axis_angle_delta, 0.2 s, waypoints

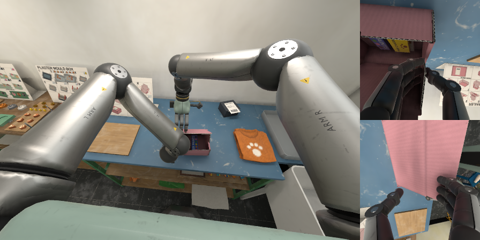R 536 46 1041, -21 2 -98, -97 -11 21, 71, tips 0 -46 145, 23 44 147, 0 43 146, -23 44 146. L 510 87 933, 72 6 -69, -8 100 0, 0, tips 0 15 144, 23 0 145, 0 -1 146, -23 -2 145. Base. Head 6 49. Camera 133 9 1539, 65 7 -76, 10 -99 0

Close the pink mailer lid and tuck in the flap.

right position: 0.0 -0.2 0.0; gripper: 7.2; index: 0.0 0.0 0.0; middle: 0.0 0.0 0.0; ring: 0.0 0.0 0.0
left position: 0.0 0.1 -0.1; rotation: 0.56 0.80 0.23 0.2; thumb: 0.0 -0.9 -0.4; index: 0.0 0.6 -0.3; middle: 0.0 0.8 -0.4; ring: 0.0 0.3 -0.1
base: 0.0 0.0 0.0
head: 0.1 0.0
